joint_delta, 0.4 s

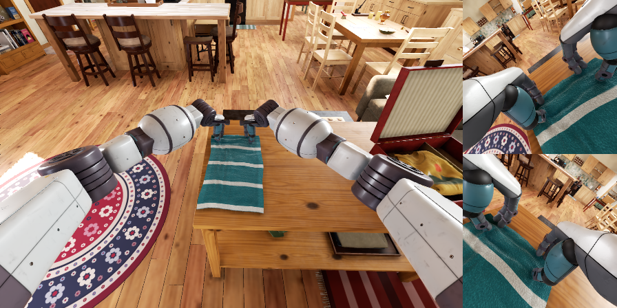R joints 84 22 -68 60 44 -50 33, 960 -93 803, 2 4 -100, 99 16 2, 31, tips 21 32 153, 30 84 154, 6 83 154. L joints 87 20 -74 57 47 -48 35, 964 62 803, 2 -3 -100, -98 18 -3, 15, tips 22 -43 151, 30 -76 153, 6 -80 153. Torso joints 482. Base. Head 0 45. Camera 195 0 1448, 71 0 -71, 0 -100 0

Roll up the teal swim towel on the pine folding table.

R496504500510495498506489t500505500i500495500m500495500 L496506500514493497509485t503475491i499518495m500511497 B500500500
